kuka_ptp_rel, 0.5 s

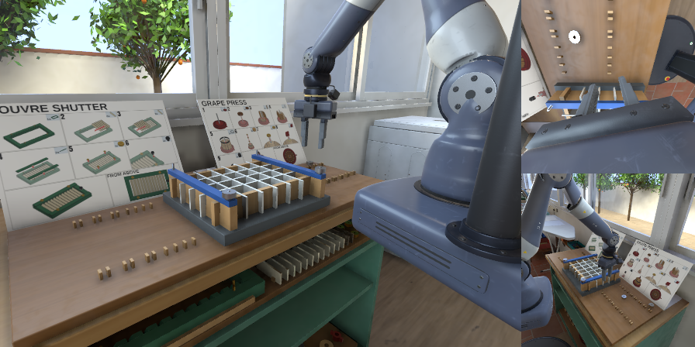R joints -7 34 98 0 48 64, 464 52 156, -1 0 -100, -84 -54 0, 40. Torso joints 513. Base. Camera -229 542 317, 87 -40 -29, -42 -91 2

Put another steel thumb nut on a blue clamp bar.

PTP_REL {A1 6.16, A2 13.01, A3 -17.26, A4 0.22, A5 4.10, A6 -38.27}
